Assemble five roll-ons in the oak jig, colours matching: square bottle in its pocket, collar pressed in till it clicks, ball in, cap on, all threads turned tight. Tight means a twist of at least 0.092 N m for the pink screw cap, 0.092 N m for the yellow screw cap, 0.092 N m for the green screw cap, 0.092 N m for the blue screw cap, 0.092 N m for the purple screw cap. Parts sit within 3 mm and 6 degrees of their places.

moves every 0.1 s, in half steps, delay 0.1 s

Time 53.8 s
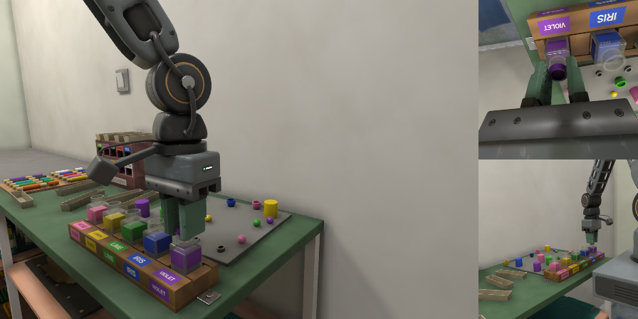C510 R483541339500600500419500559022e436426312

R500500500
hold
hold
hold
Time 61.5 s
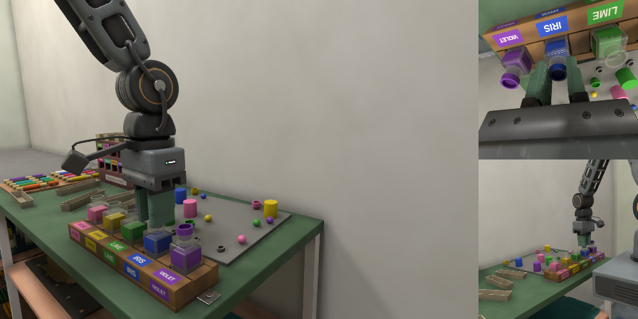C510 R470541349500600500425500566022e430425315

hold
R500516500498500502512
R500504500
R500500500
hold
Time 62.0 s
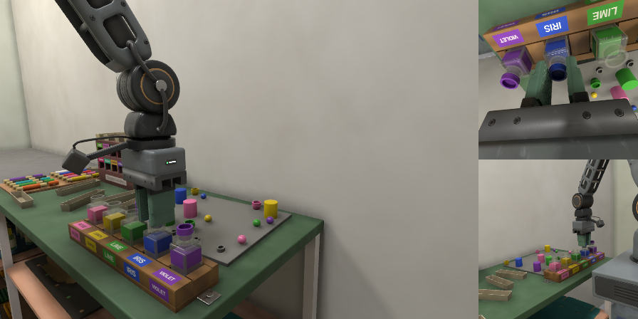C510 R470541349500600499425500566026e430425315

hold
hold
hold
hold
R500474500
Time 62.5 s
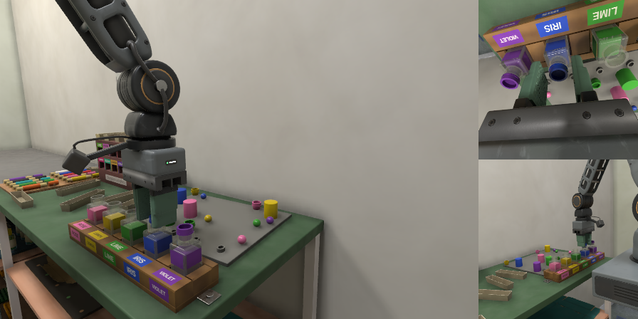C510 R470541349500600499425500566034e430425315

R502452509500502500500
R508466542500504500500
R515496578500506500500
R518520593500508502500
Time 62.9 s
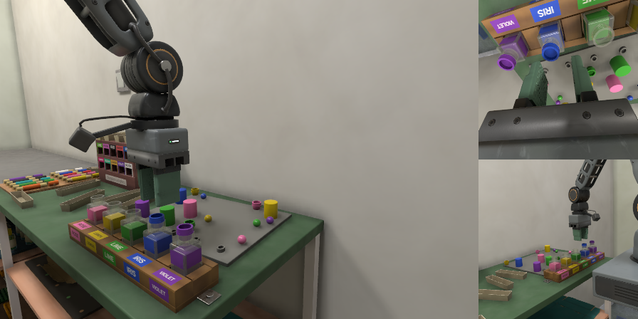C510 R471535358500600499427500568034e429425317

R519530591500510500500
R518536587500510500500
R515538580502508500500
R511534557502506500500
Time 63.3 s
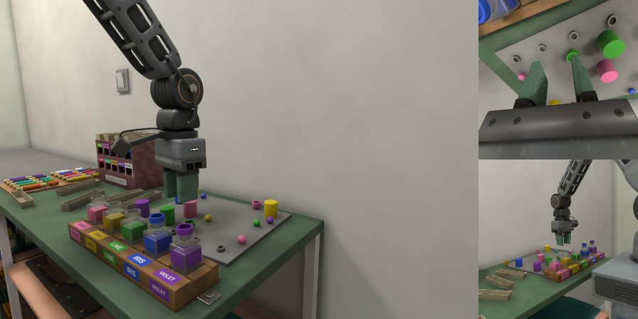C510 R475543378499600499432500573034e437433331

R506528532
R504516513502502498500
hold
R500500500500500500500
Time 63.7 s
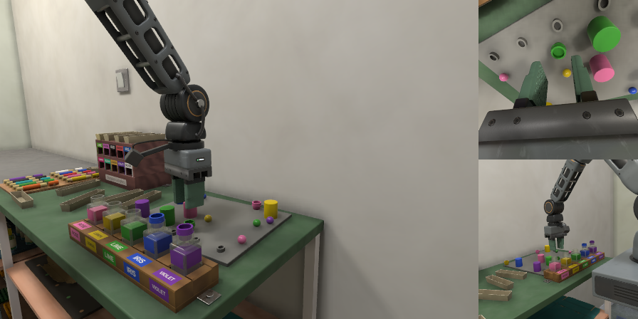C510 R476546381500600500433500574034e439436334

hold
R500502500
hold
hold
R498518500
